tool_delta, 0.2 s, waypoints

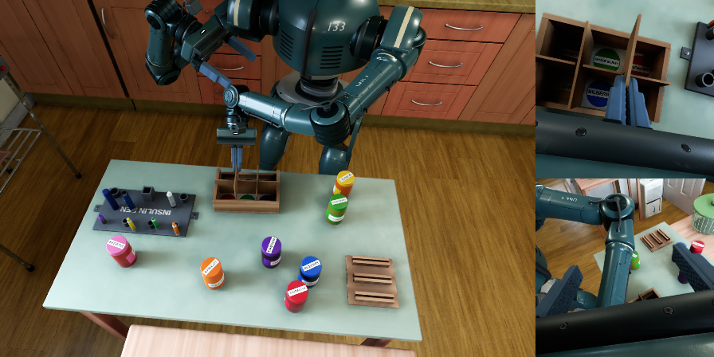R -60 476 675, 82 40 -41, -43 -5 -90, 110. L -83 799 643, -2 81 -58, -100 0 3, 2. Base. Camera 909, 1 80 60, 100 -1 0

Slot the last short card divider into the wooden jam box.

R500501500500500500500 L489500517500498501498 B500500500
